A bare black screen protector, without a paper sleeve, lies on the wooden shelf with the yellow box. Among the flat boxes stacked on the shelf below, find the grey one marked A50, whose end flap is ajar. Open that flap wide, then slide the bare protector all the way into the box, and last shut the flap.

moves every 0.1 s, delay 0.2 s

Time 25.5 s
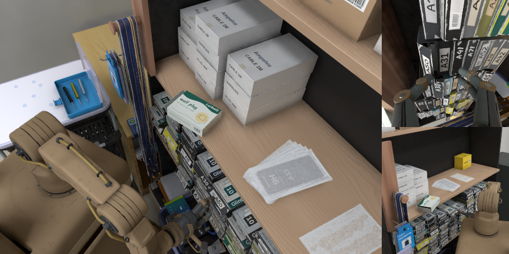C551 R516716349567531567478595478045t500470622i510530624m490529623e472645316

R507505504499500501500
R505503503499501501500
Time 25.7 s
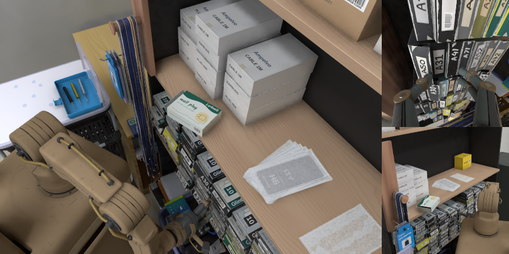C551 R517718350567533567477594477045t500470622i510530624m490529623e473646317

R503501502
hold
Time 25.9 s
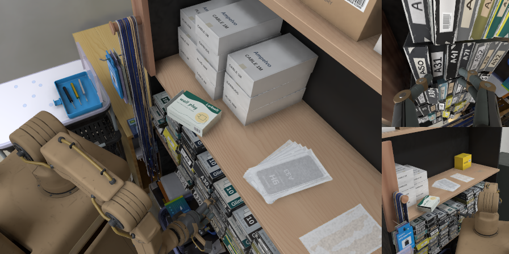C551 R518718350567534566476594476045t500470622i510530624m490529623e473647318

R501500501
R501500501
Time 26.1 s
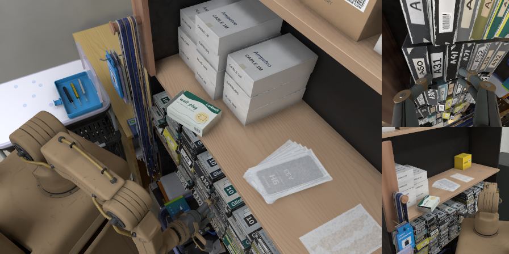C551 R519718351567534566476594476045t500470622i510530624m490529623e473646318

hold
R500500500
R494498494
R487496486
R480494477
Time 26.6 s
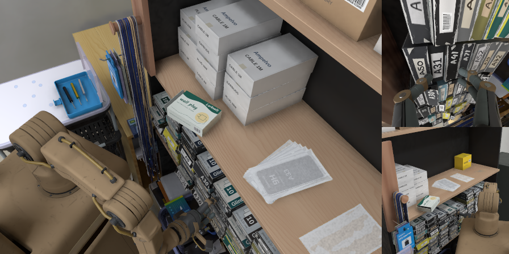C551 R518718350567534566476594476045t500470622i510530624m490529623e473646317

R475493471
R477494475
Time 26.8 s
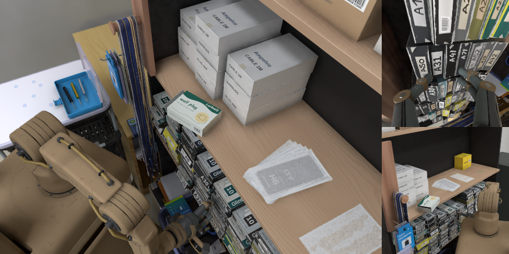C551 R515717346567534566476594476045t500470622i510530624m490529623e469645312

R484496483
R492498492
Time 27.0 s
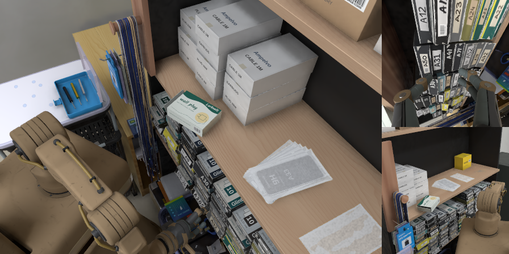C551 R509715339568534565476594476045t500470622i510530624m490529623e465643307

hold
hold
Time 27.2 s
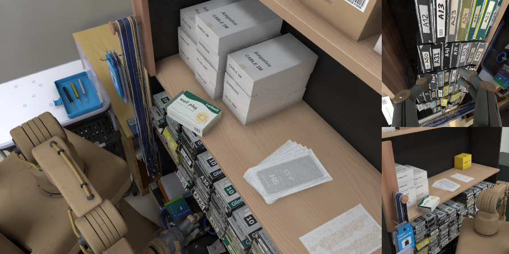C551 R506715336567534566476594476045t500470622i510530624m490529623e463643305

hold
hold
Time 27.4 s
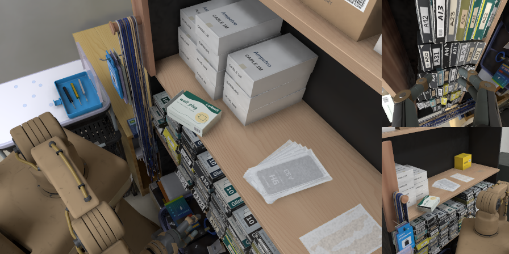C551 R506715336567534566476594476045t500470622i510530624m490529623e463643305

hold
hold
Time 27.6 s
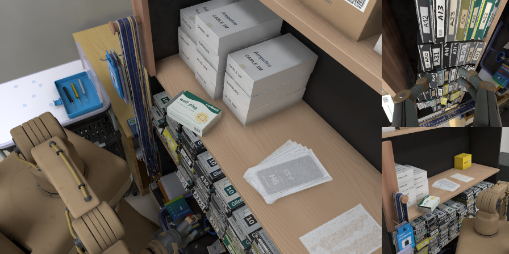C551 R506715336567534566476594476045t500470622i510530624m490529623e463643305

hold
hold
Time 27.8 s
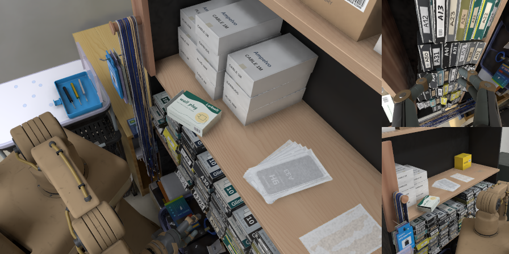C551 R506715336567534566476594476045t500470622i510530624m490529623e463643305

R500500500
hold
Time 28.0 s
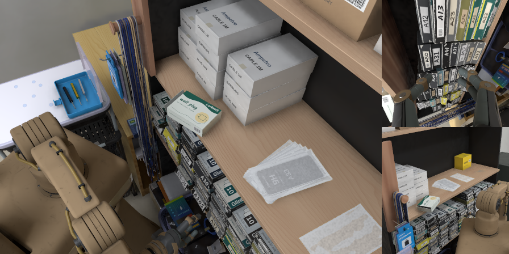C551 R506715336567534566476594476045t500470622i510530624m490529623e463643305

done
